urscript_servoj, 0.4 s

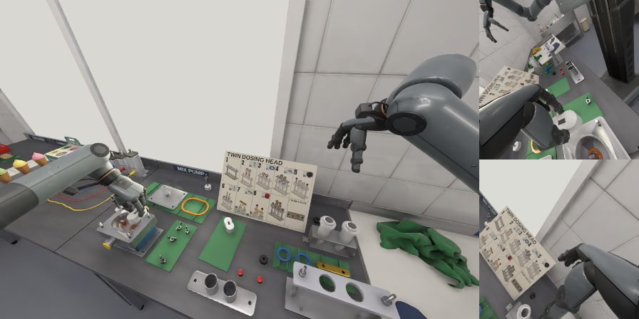R joints 42 76 -8 125 73 -97 48, 530 -276 423, 0 0 -100, 100 0 0, 96, tips 17 -13 122, 29 106 123, 6 107 125, -18 107 121. L joints 35 79 -31 88 120 -89 -84, 508 390 181, 0 1 -100, 14 99 1, 14, tips 17 -24 123, 25 -65 125, 6 -45 63, -13 -42 57. Torso joints 704. Base. Camera 139 3 659, 83 3 -55, 4 -100 0
servoj([0.7371, 1.3200, -0.1427, 2.1867, 1.2754, -1.6919, 0.8316]) # right
rq_move(0) # right
set_thumb([0.017, -0.013, 0.122]) # right
set_index([0.029, 0.106, 0.123]) # right
set_middle([0.006, 0.107, 0.125]) # right
set_ring([-0.018, 0.107, 0.121]) # right
servoj([0.6186, 1.3849, -0.5490, 1.5304, 2.1023, -1.5480, -1.4690]) # left
rq_move(217) # left
set_thumb([0.017, -0.024, 0.123]) # left
set_index([0.025, -0.065, 0.125]) # left
set_middle([0.006, -0.045, 0.063]) # left
set_ring([-0.013, -0.042, 0.057]) # left
set_torso([0.704])
set_base([0.000, 0.000, 0.0000])

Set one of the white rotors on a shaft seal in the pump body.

servoj([0.7331, 1.3216, -0.1385, 2.1879, 1.2764, -1.6909, 0.8306]) # right
servoj([0.6065, 1.3256, -0.5600, 1.3408, 2.0503, -1.5704, -1.5831]) # left
rq_move(254) # left
set_thumb([0.019, -0.037, 0.120]) # left
set_index([0.024, -0.052, 0.121]) # left
set_ring([-0.013, -0.041, 0.058]) # left
set_base([0.000, 0.000, -0.0001])
